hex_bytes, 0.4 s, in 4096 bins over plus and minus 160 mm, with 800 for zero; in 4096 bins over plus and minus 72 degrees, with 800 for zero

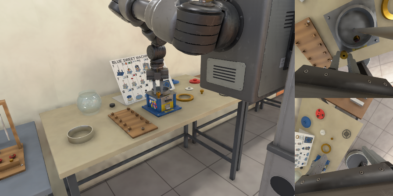R 474 115 1144, -4 98 20, 96 9 -26, 110. L 34 361 976, 0 100 0, 100 0 -3, 24. Base. Camera 497, -2 37 93, 100 7 0

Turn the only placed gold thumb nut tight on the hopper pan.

8008008008008008000007FC8048037FB7FC803A60800800800
